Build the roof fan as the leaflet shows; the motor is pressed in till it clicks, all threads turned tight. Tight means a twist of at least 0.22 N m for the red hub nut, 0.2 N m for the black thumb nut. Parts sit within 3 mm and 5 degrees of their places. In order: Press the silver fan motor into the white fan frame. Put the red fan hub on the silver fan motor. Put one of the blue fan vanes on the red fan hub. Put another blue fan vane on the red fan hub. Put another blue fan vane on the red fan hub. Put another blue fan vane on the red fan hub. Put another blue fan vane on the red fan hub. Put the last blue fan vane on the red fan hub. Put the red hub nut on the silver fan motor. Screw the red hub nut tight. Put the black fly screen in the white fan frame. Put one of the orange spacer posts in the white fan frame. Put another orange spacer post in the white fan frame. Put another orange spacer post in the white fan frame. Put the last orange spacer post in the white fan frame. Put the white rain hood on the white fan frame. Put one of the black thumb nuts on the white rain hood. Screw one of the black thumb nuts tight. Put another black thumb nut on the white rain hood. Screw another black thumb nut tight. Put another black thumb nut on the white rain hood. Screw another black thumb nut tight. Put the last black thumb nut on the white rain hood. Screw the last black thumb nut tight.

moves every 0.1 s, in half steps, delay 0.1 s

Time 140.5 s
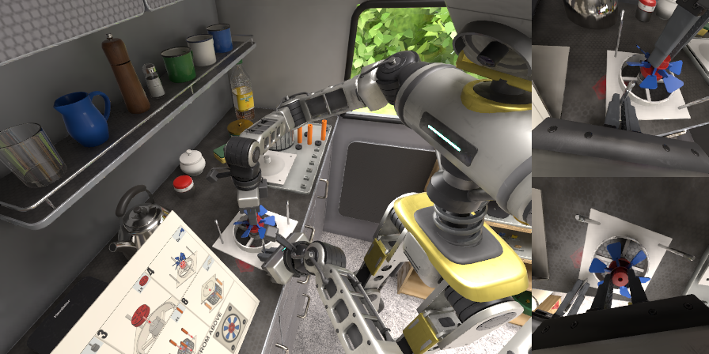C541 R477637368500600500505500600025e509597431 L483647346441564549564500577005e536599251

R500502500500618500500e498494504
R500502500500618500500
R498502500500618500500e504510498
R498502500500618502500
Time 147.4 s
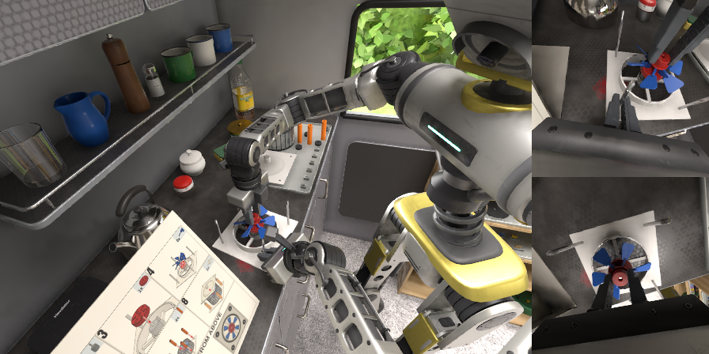C541 R477638368500600500559500581024e508594432 L483647346441564549564500577005e536599251

R500500500500614500500
R500500500500616500500
R500500500500608500500
R500500500500568500500
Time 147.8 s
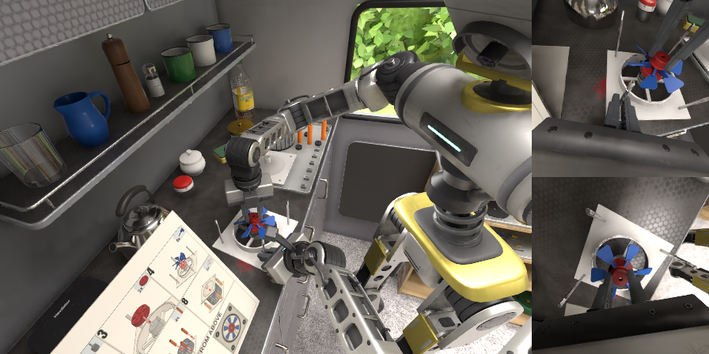C541 R477638368500600500600500508024e510599430 L483647346441564549564500577005e536599251

hold
R500500500500504500500
hold
hold
R500500500500500500511
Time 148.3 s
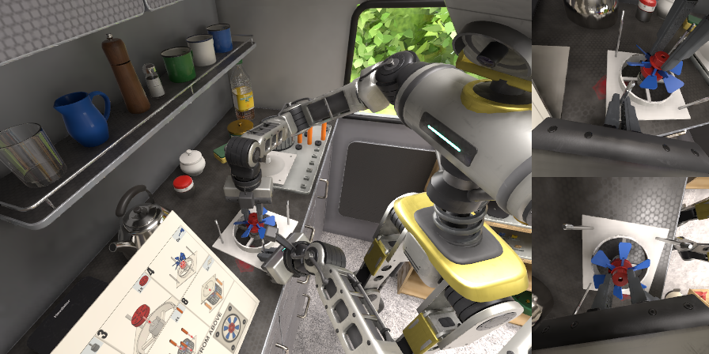C541 R477638368500600500599500488024e510601429 L483647346441564549564500577005e536599251

hold
hold
hold
R500500500500492500500
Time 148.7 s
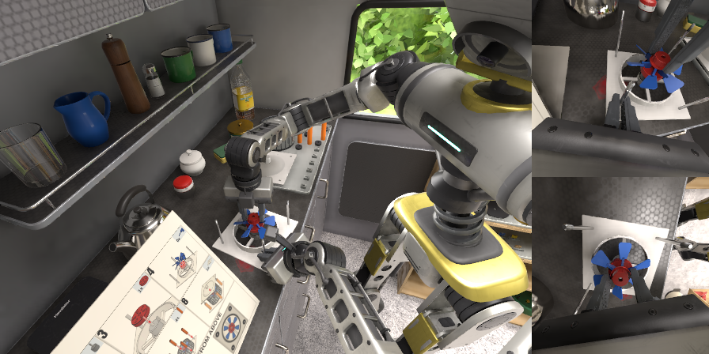C541 R477638368500600500599500488035e510601429 L483647346441564549564500577005e536599251

R500500500500454500500
R500500500500412500500e491476511
R500500502500394500500
R500500500500390500500
